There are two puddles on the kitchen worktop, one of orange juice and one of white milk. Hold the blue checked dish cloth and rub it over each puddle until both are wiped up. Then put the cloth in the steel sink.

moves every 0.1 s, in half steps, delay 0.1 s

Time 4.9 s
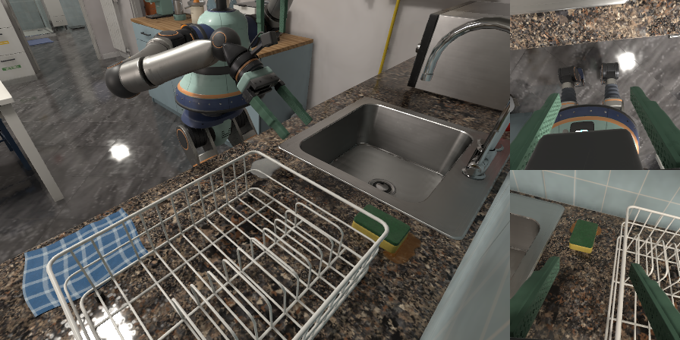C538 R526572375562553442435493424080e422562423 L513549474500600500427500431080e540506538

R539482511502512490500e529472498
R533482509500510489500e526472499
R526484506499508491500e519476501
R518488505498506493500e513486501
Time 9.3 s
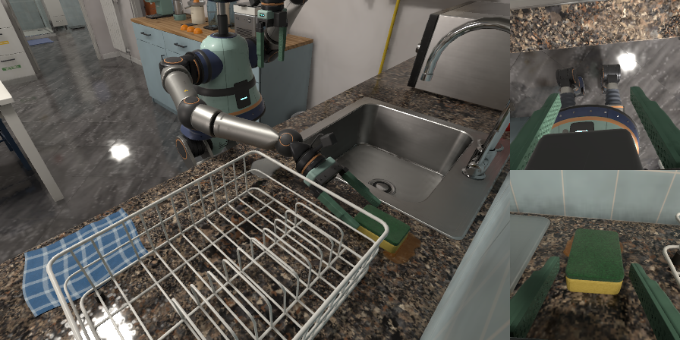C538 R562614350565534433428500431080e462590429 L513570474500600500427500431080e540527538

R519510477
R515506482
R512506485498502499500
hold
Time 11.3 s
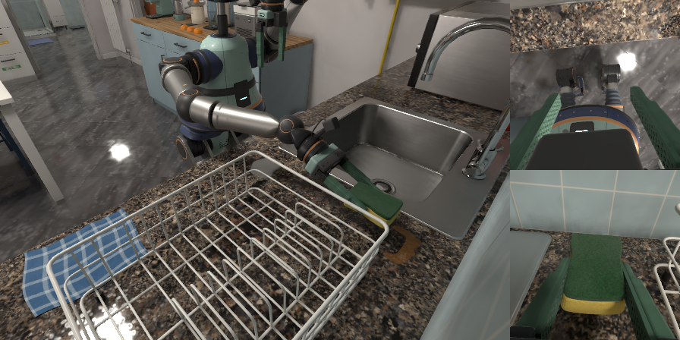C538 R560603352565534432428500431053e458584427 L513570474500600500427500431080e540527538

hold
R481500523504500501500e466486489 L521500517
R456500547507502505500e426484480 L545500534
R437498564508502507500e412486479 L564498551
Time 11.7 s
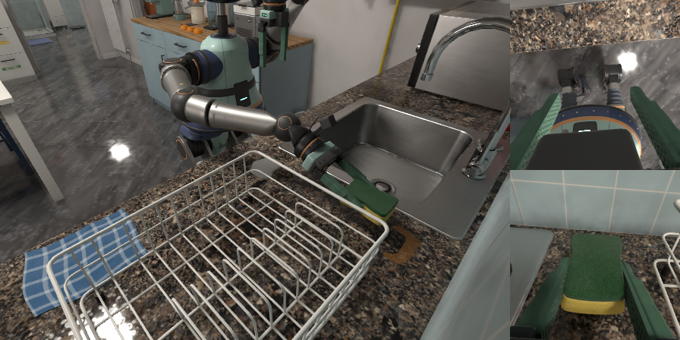C538 R555603356564537432427501431053e451582425 L517570478500600500427500431080e544527542

R428498575509502510500 L572500558
R422502579511502511500 L577500562502500501500
R425498578512502509500 L578500560e553506563
R425500578511502511500 L578500560e548508566
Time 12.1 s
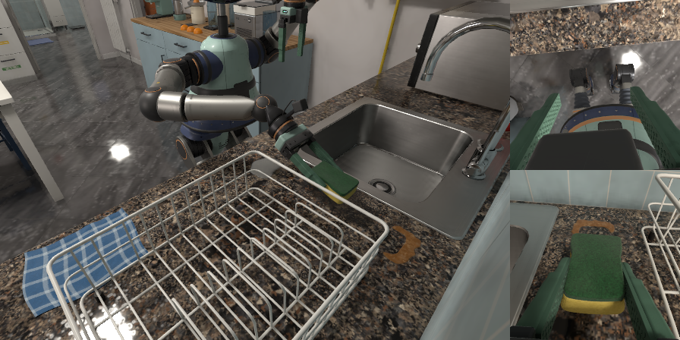C538 R539602372561545434426501433053e432580423 L534570491499600500428500431080e557528556

R424500580511502511500 L579500561e545514567
R425500578511502511500 L578500560e541520561
R422500579511504511500 L578500560e536524561
R424498580512504509500 L578500560e533524560
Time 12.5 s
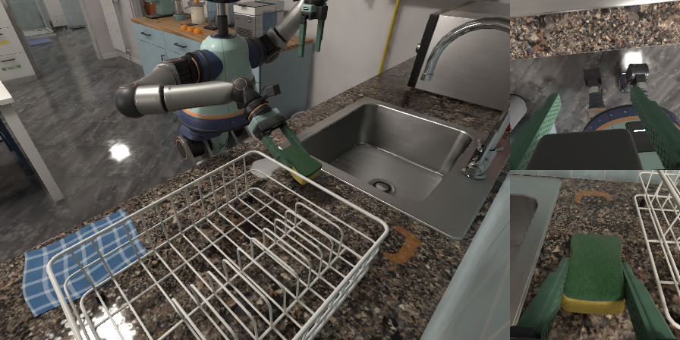C538 R523602389556553436425500434053e418578424 L551570504500600500428500431080e566532570

R423498577511502511500 L578500560e530526556
R416500568513504511500 L578500560e526528555
R407502552513508511500 L574500559502500501500e522528549
R403502512508514507500 L563500548e515522540
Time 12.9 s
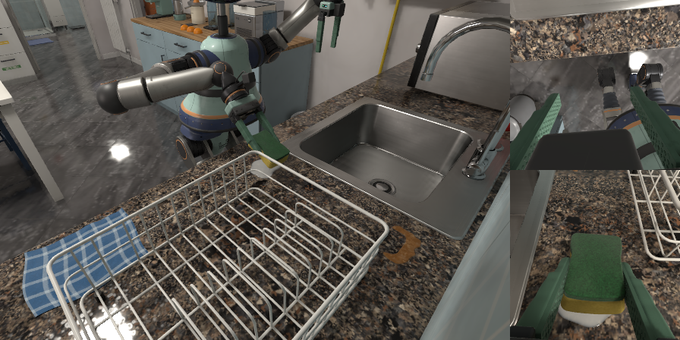C538 R505601403550562439422500437053e405577428 L567570517499600500428499431080e571538582

R404506471501520503500 L548500536
R408508443498522499500 L525498518
R413506430498522499500
R422506429496524499500 L500500500
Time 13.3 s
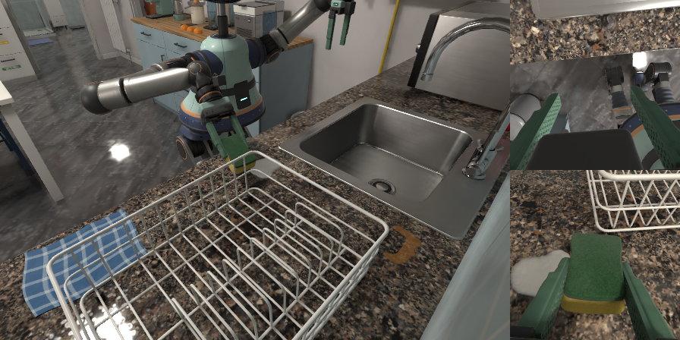C538 R482603391538562431412500452053e391581435 L574570522499600500428500431080e573540586

R427510433496526499500
R441512447496520499500
R456514464496510499500
R465520474496504499500
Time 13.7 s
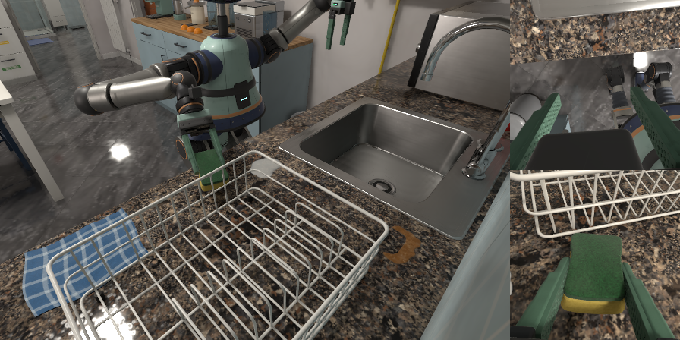C538 R471605381531559426407500462053e384584440 L574570522499600500428500431080e573540586

R468524477496502499500
R469530481
R472536485496500499500
R475536488
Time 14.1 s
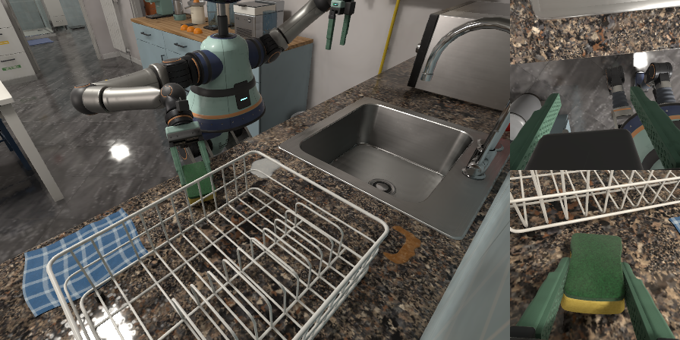C538 R465612377530557424407500463053e379585444 L574570522499600500428500431080e573540586

R479534492497500497500
R487522495
hold
hold
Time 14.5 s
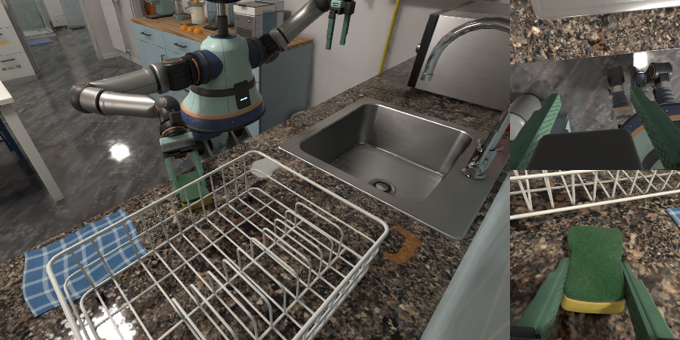C538 R462616376532555423407501462053e376586447 L574570522499600500428500431080e573540586

hold
R498504499501500503527
hold
R500504500502502501500
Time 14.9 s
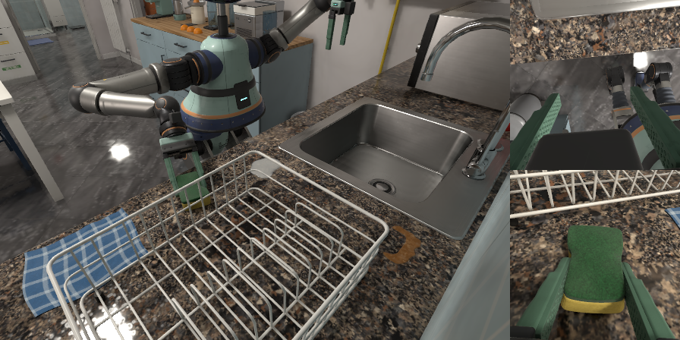C538 R462616376532555423407500462053e376586447 L574570522499600500428500431080e573540586

hold
hold
hold
hold
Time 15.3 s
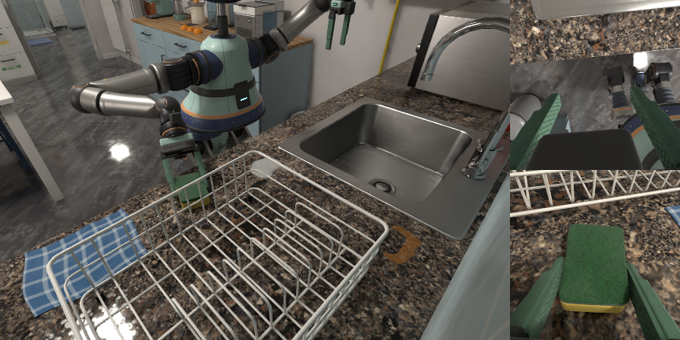C538 R462617376531556423407500463074e376586447 L574570522499600500428500431080e573540586

R500498500
hold
hold
R497484501
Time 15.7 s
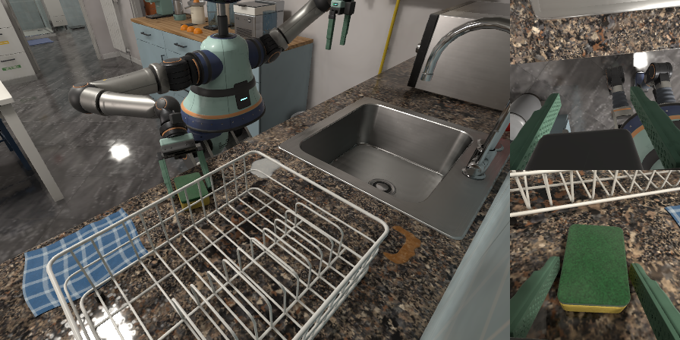C538 R462617376531556423407500463080e376586447 L574570522499600500428500431080e573540586

R494456504
R480436497
R459434480
R447448466500508500500e491506512
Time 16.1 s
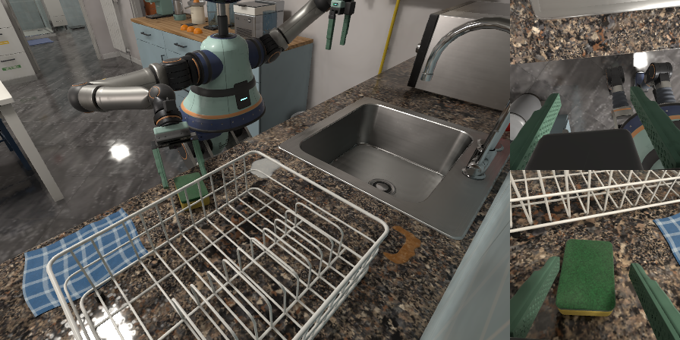C538 R455603373530556423407501464080e375586449 L574570522499600500428500431080e573540586

R449472465504520500500e504502495
R451488462508530501500e515496484
R443494452508534501500e516492481
R435498445508534501500e515494482
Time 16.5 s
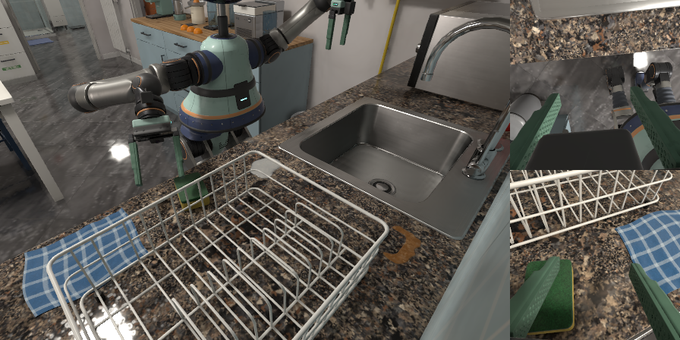C538 R445601365516560422402502482080e376585447 L574570522499600500428500431080e573540586

R425498439508534501500e517494483
R422498436507534503500
R420500435506534502500
R430500443506530500500
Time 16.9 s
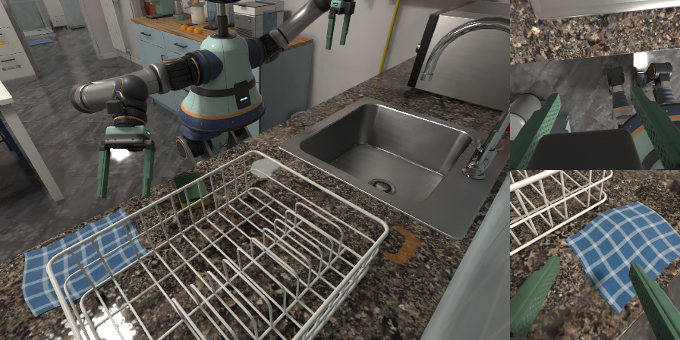C538 R426601350493565425401501510080e381584443 L574570522499600500428500431080e573540586

R442498452506524500500
R462498470504516501500
R484500487
hold
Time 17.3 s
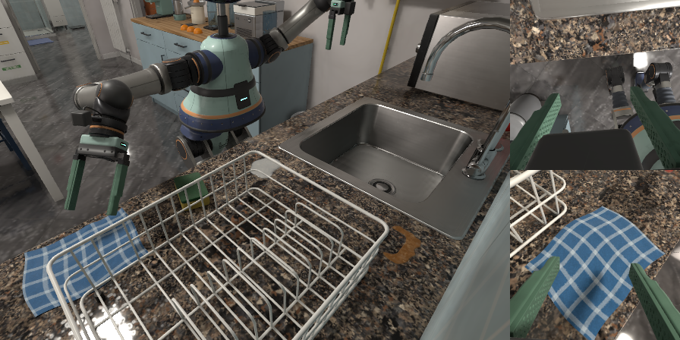C538 R420600344486567428402501520080e384583439 L574570522499600500428500431080e573540586

hold
R497530492
R492558486
R492564486
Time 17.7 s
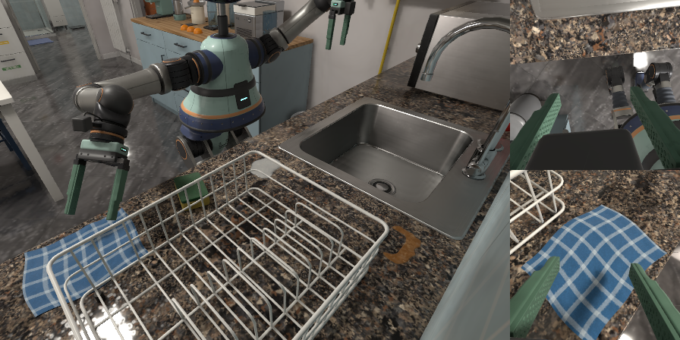C538 R419607343485567427402500520080e384584440 L574570522499600500428500431080e573540586

R495554490
R496540494
R497534497
R498532499
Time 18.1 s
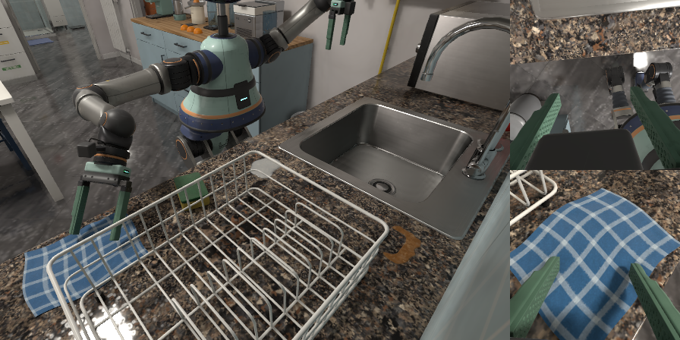C538 R418616341486567427402500520080e383585441 L574570522499600500428500431080e573540586

R500530500
R500526500
hold
hold
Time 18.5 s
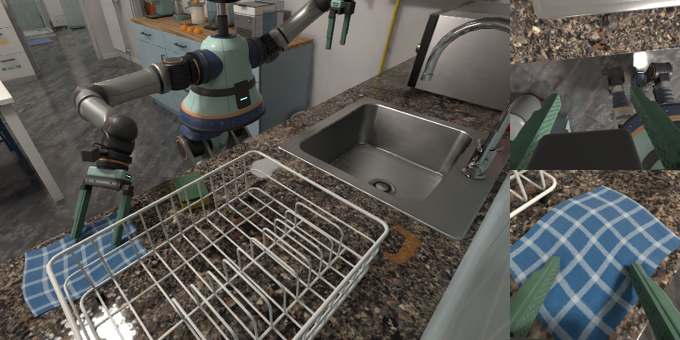C538 R418617341485565426402499520080e383585441 L574570523499600500428500431080e573540586

R500520500
R500516500506500496490
R500514500506500496490
R500514500503500497490
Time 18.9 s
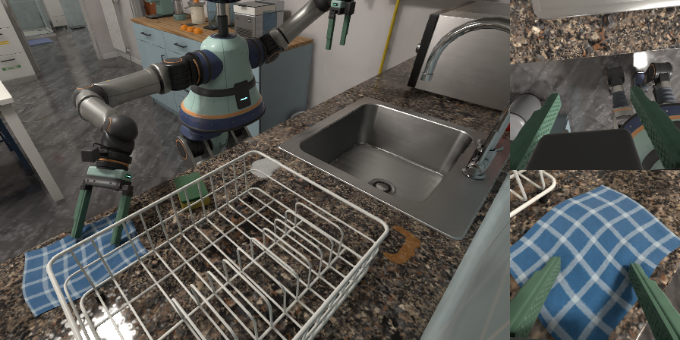C538 R418617341485566426402499520071e383585441 L574570522499600500428500431080e573540586

R502514501503500497490
R502514501503500497490
R503514499503500497490
R503514499503500497490
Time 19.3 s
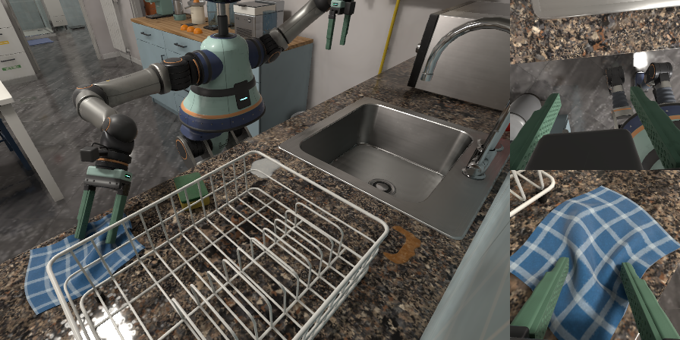C538 R418617341485566426402499520052e383585441 L574570522499600500428500431080e573540586

R503514499503500497490
R502514501503500497490
R502514501503500497490
R502514501503500497490
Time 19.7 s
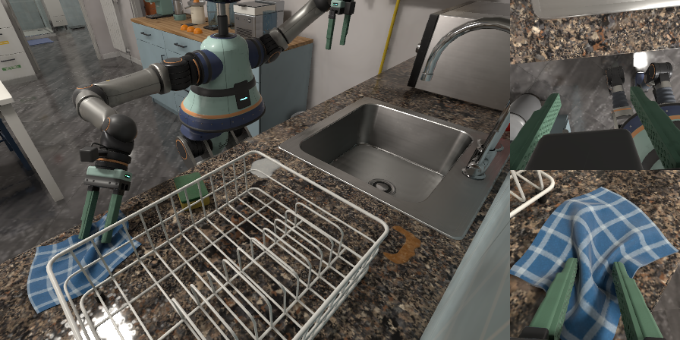C538 R418617341485566426402500520033e383585441 L574570522499600500428500431080e573540586

R504514500503500499490
R504516500503498499490
R503514499504498500490
R502514501504500500490
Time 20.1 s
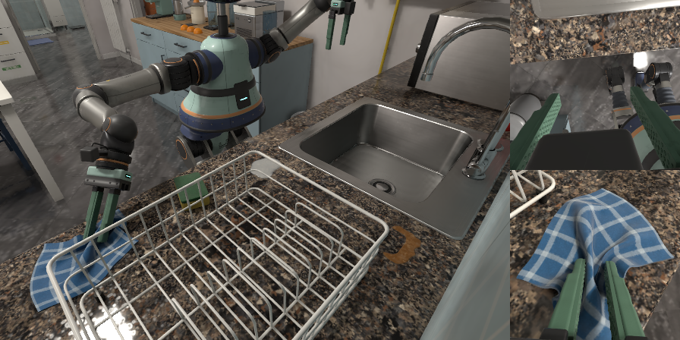C538 R418617341485566426402500520014e383585441 L574570522499600500428500431080e573540586

R503514499503500499493
R502514501503500499494
hold
hold
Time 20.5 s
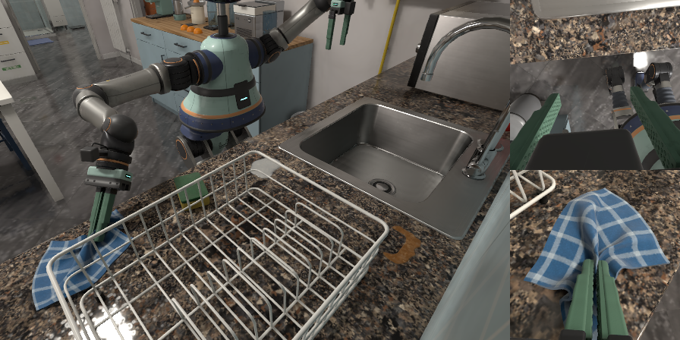C538 R418617341485565426402501520004e383585441 L574570522499600500428500431080e573540586

hold
hold
hold
hold
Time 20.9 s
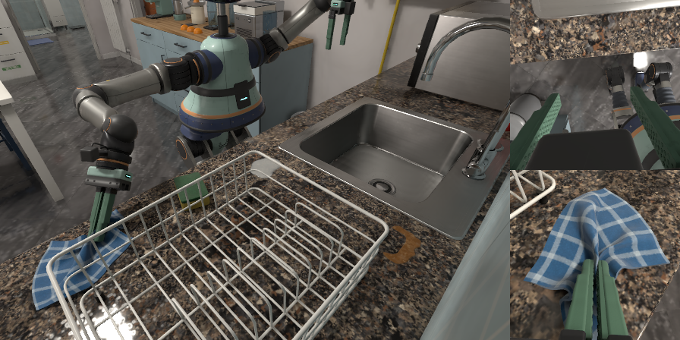C538 R418617341485565426402501520004e383585441 L574570522499600500428500431080e573540586

hold
hold
hold
hold
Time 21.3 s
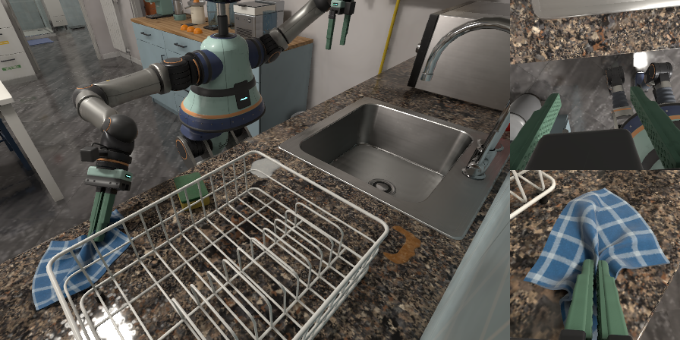C538 R418617341485565426402501520004e383585441 L574570522499600500428500431080e573540586

hold
hold
hold
hold
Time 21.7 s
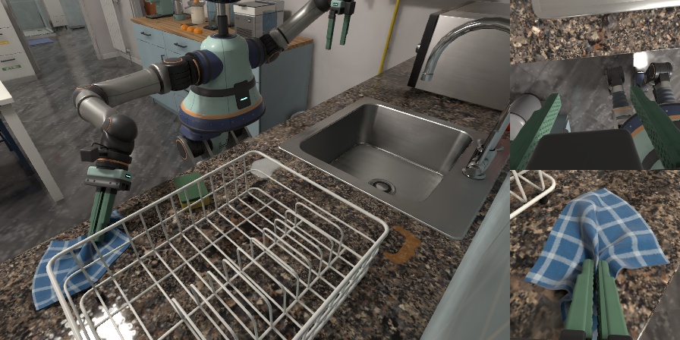C538 R418617341485565426402501520004e383585441 L574570522499600500428500431080e573540586

hold
hold
hold
hold
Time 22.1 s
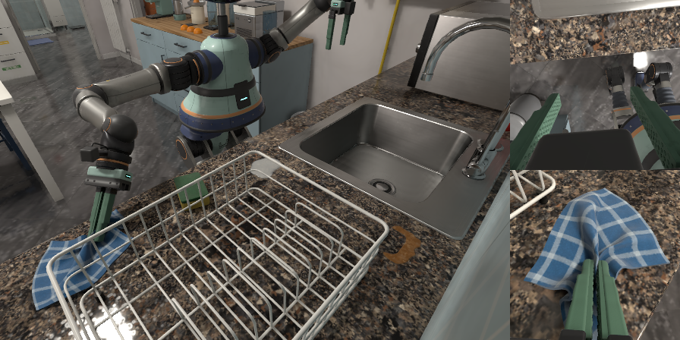C538 R418617341485565426402501520004e383585441 L574570522499600500428500431080e573540586

hold
hold
hold
hold
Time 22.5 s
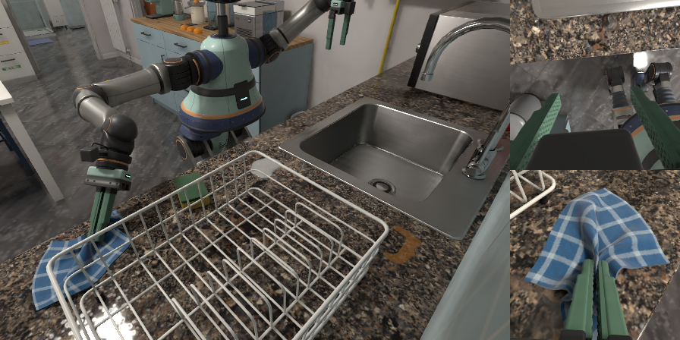C538 R418617341485565426402501520004e383585441 L574570522499600500428500431080e573540586

hold
hold
hold
hold
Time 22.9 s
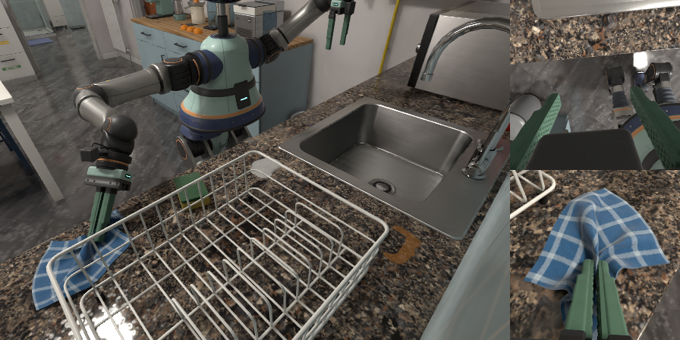C538 R418617341485565426402501520004e383585441 L574570522499600500428500431080e573540586

hold
hold
hold
hold
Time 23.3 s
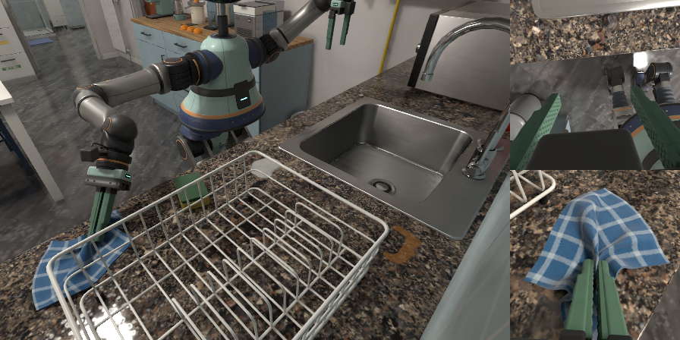C538 R418617341485565426402501520004e383585441 L574570522499600500428500431080e573540586

hold
hold
hold
R500512500
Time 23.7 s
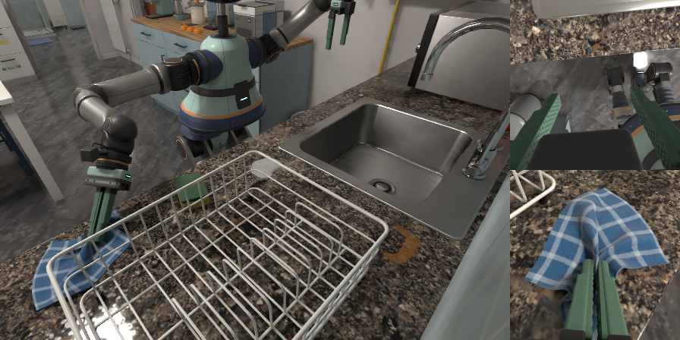C538 R418617341485565426402501520004e383585441 L574570522499600500428500431080e573540586

R503494503
R505470508
R507436509
R510414513
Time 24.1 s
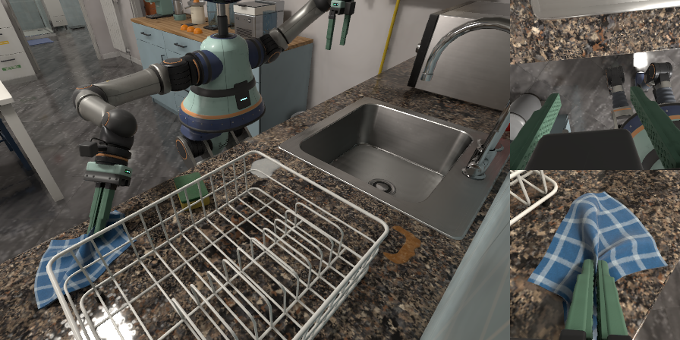C538 R419610342485567427402500520004e383584440 L574570522499600500428500431080e573540586

R510408513
R510408513
R508416514
R508426512
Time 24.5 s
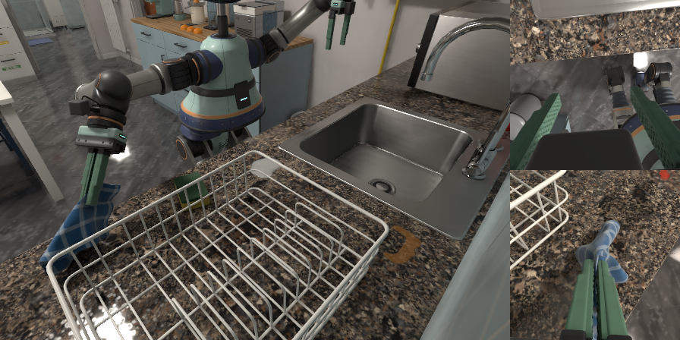C538 R421589346486567427402501520004e387582437 L574570522499600500428500431080e573540586

R504458506
R501484503
hold
hold
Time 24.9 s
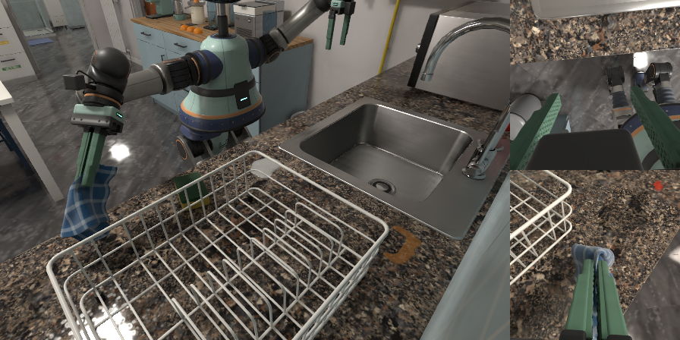C538 R422585346485567427402501520004e389581436 L574570522499600500428500431080e573540586

R501502498
hold
R500502500500498500500
hold
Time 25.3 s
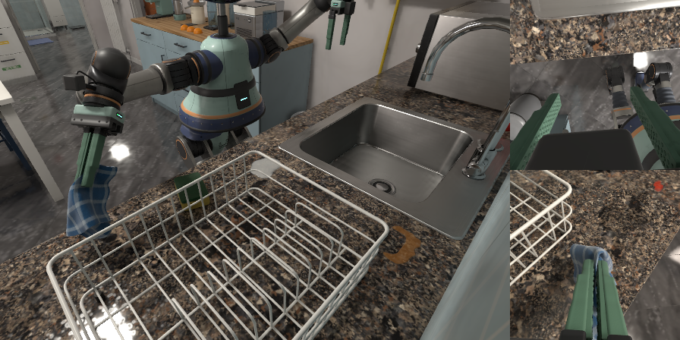C538 R422585346486567427402501520004e389581436 L574570522499600500428500431080e573540586

R500500500500500500500
hold
hold
hold
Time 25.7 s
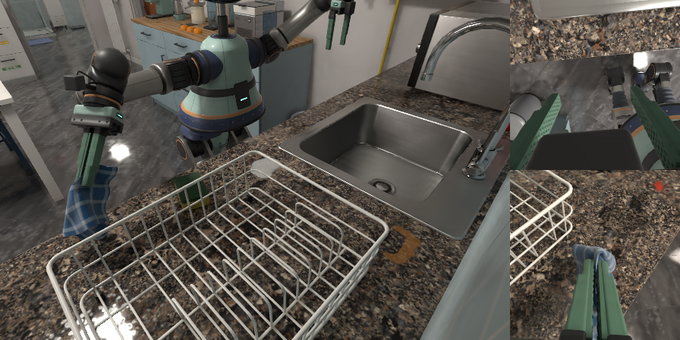C538 R422585346486567427402501520004e389581436 L574570522499600500428500431080e573540586

hold
hold
hold
hold
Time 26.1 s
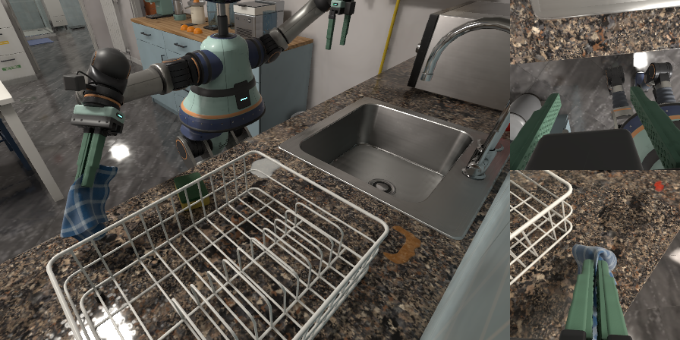C538 R422585346486567427402501520004e389581436 L574570522499600500428500431080e573540586

hold
hold
hold
hold
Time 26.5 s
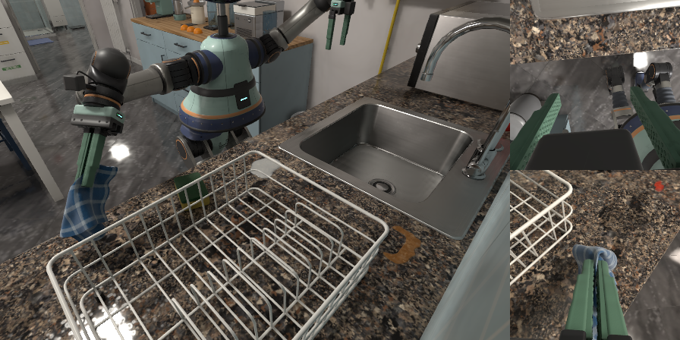C538 R422585346486567427402501520004e389581436 L574570522499600500428500431080e573540586

hold
hold
hold
hold
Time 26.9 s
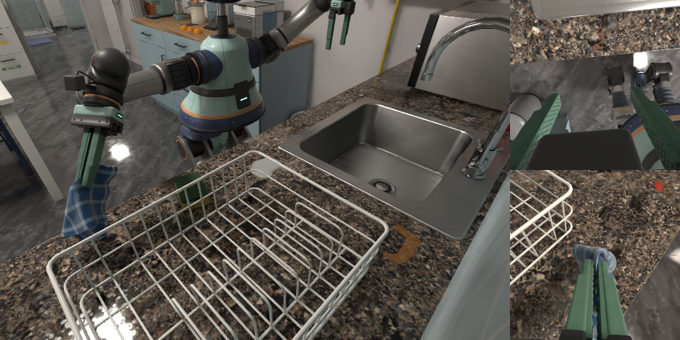C538 R422585346486567427402501520004e389581436 L574570522499600500428500431080e573540586

hold
hold
hold
hold
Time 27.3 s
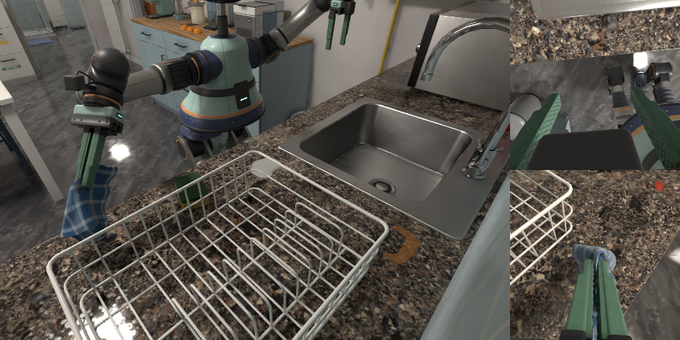C538 R422585346486567427402501520004e389581436 L574570522499600500428500431080e573540586

hold
hold
R529494524500494500500
R561490547500488500500
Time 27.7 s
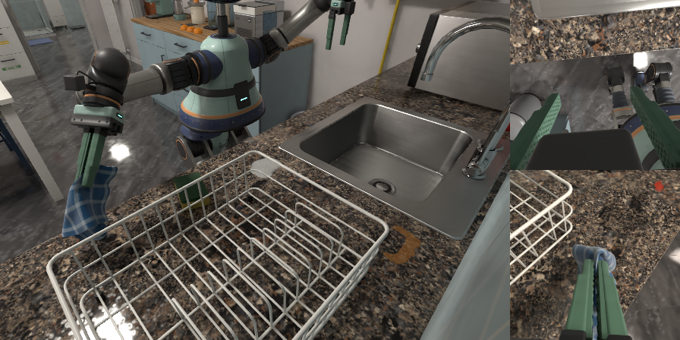C538 R424585348487567427402501518004e389581436 L574570522499600500428500431080e573540586

R581486561500486500500
R586486565500484500500
R586486565502484501500e516486491
R589486569502484501500
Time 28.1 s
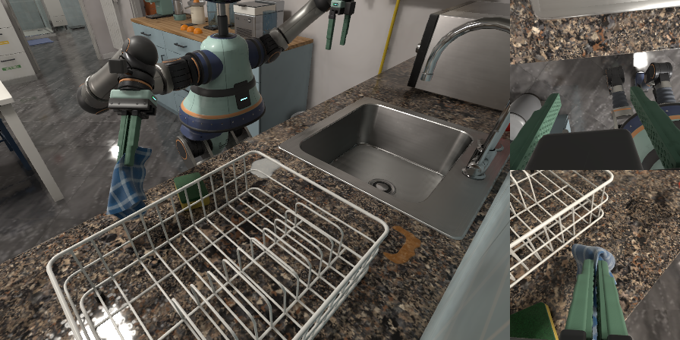C538 R442582362495567426400500507004e391580435 L574570522499600500428500431080e573540586

R589484569500484500500
R587486568500484500500
R586486565502484501500
R586484565502484501500
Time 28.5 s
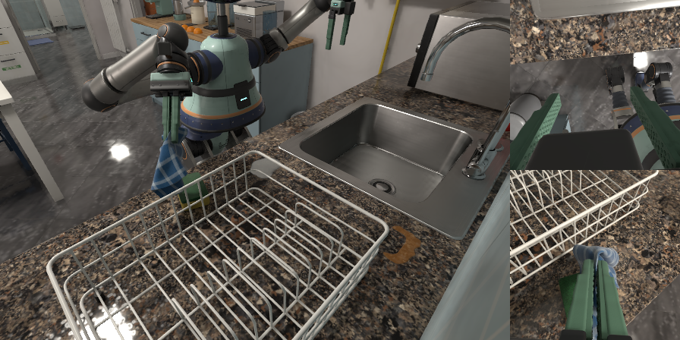C538 R464578379505567426400500493004e399576431 L574570522499600500428500431080e573540586

R588484566500484500500
R586486565501484498500
R589486564501482498500e557472486
R591486559500478500500e552462492
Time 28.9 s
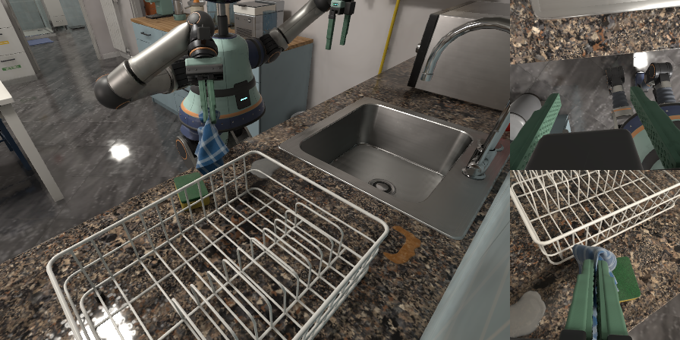C538 R481575392514567427402501482004e411571426 L574570522499600500428500431080e573540586

R601488539494472498500e550472493
R605492513488470493500e542492492
R602498486485468490500e531508493
R596500468484468492500e522512493
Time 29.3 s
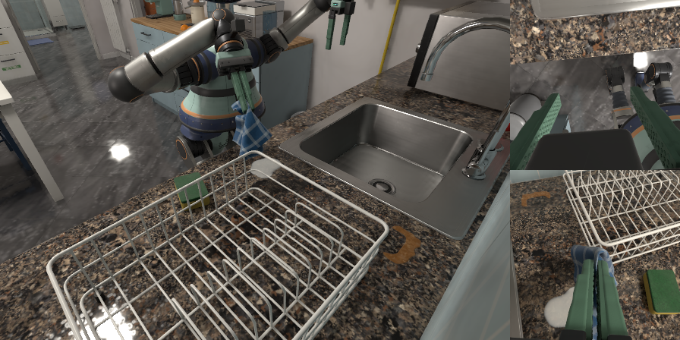C538 R503573396532560427408502461004e421568425 L574570522499600500428500431080e573540586

R592502461484468492500
R590502456483466489500
R589504448483466489500
R587504441481470488500
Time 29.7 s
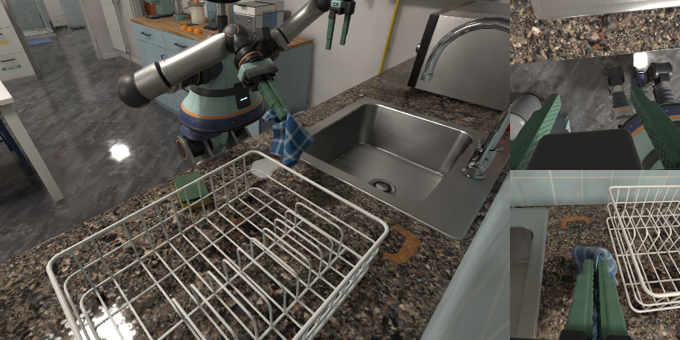C538 R523574387553549431420501440004e426572424 L574570522499600500428500431080e573540586

R583504429480484486500
R577506418479498483500e545522496
R570508413479504483500e552518499
R564508411480504486500
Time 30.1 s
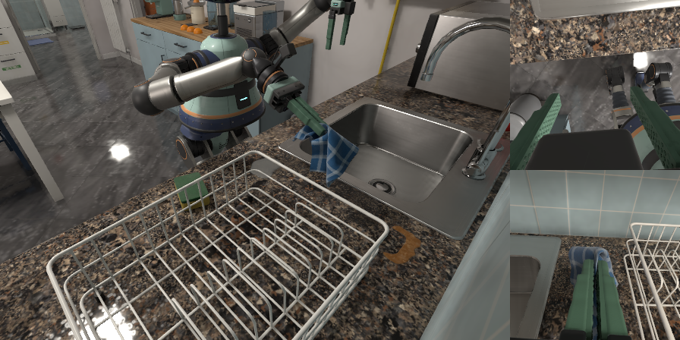C538 R541575371561533428424500436004e436577423 L574570522499600500428500431080e573540586

R565508409482506486500
R563508409480506484500
R558508415479506483500
R553514420479508483500e591518526
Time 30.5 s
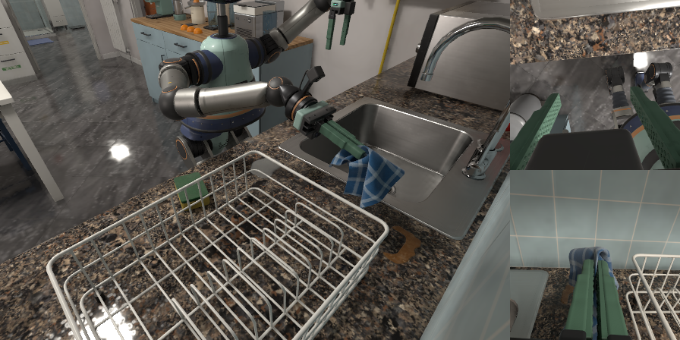C538 R555577352561516422421500438004e453582426 L574570522500600500428500431080e573540586

R541528439485506488500e579506528
R526540461495502496500
R516544470500502500500
R514544475502502501500
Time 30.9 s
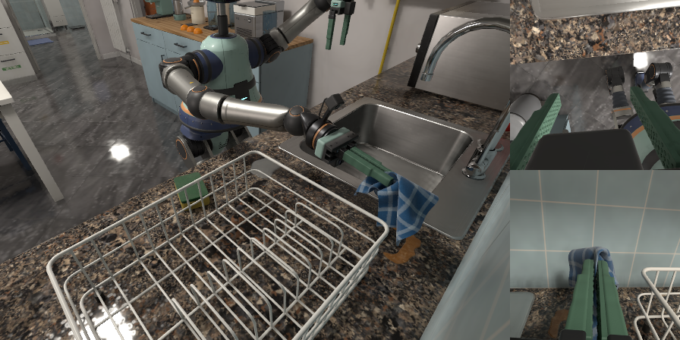C538 R563586342559509420420500440004e468584432 L574570522499600500428500431080e573540586

R510556485505500504500
R503582493509500505500
R498590499510502508500
R497584503513500510500
